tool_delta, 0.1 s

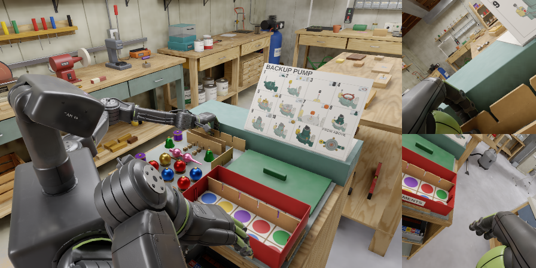R -3 406 305, 0 100 0, 87 0 49, 96, tips 15 -12 123, 21 106 124, 4 106 125, -13 107 122, -28 104 102. L 43 601 1113, 31 88 37, -56 48 -67, 11, tips 15 -34 124, 23 -60 125, 7 -60 125, -10 -40 66, -21 -40 59. Base. Camera 1531, -1 48 87, 100 3 0

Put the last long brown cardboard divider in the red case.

R500500500500500500500 L500500500t500500500m500500500r500500500l500500500 B500500500
